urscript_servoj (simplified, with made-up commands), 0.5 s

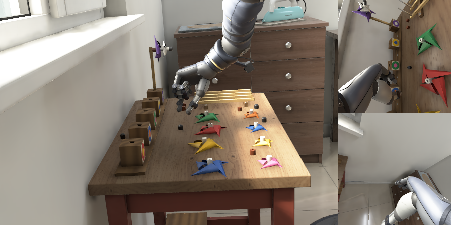R joints 76 49 -50 113 61 -99 50, 545 -226 389, 0 0 -100, 100 0 0, 96, tips 15 -12 123, 21 106 124, 4 106 125, -13 107 122, -28 104 102. L joints 43 77 -85 123 1 -67 58, 425 413 79, 9 56 -82, -99 16 0, 10, tips 15 -29 125, 15 -65 126, 6 -44 74, -10 -40 66, -22 -39 59. Torso joints 689. Base. Camera -263 1243 393, 64 -71 -29, -76 -65 -8
right: servoj([1.3288, 0.8606, -0.8769, 1.9684, 1.0578, -1.7233, 0.8709])
right: rq_move(0)
right: set_thumb([0.015, -0.012, 0.123])
right: set_index([0.021, 0.106, 0.124])
right: set_middle([0.004, 0.106, 0.125])
right: set_ring([-0.013, 0.107, 0.122])
right: set_little([-0.028, 0.104, 0.102])
left: servoj([0.7420, 1.3458, -1.4876, 2.1490, 0.0214, -1.1618, 1.0136])
left: rq_move(228)
left: set_thumb([0.015, -0.029, 0.125])
left: set_index([0.015, -0.065, 0.126])
left: set_middle([0.006, -0.044, 0.074])
left: set_ring([-0.010, -0.040, 0.066])
left: set_little([-0.022, -0.039, 0.059])
set_torso([0.689])
set_base([0.000, 0.000, 0.0000])

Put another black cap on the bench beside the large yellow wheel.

right: servoj([1.3302, 0.8602, -0.8763, 1.9683, 1.0588, -1.7248, 0.8709])
left: servoj([0.8491, 1.3028, -1.5018, 1.9277, 0.1288, -0.9894, 0.9215])
left: rq_move(229)
left: set_little([-0.021, -0.039, 0.059])
set_base([0.000, 0.000, 0.0001])
